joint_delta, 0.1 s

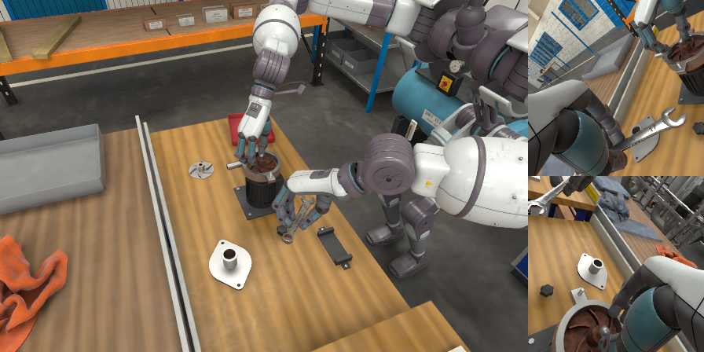R joints 135 34 -106 99 77 -48 34, 810 1 894, 0 -2 -100, 79 61 -1, 29, tips 25 29 155, 30 78 154, 6 78 154. L joints 132 64 -98 101 91 -44 -10, 817 300 943, 21 3 -98, -70 70 -13, 10, tips 21 -43 153, 30 -73 155, 6 -74 154. Torso joints 320. Base. Camera 1071 723 1528, -27 -68 -68, -93 36 2

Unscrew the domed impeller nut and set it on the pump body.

R503480497503428459647484t495508498i500500500m500500500 L500500500499502500498490t501483494i500511496m500505498 B500500500
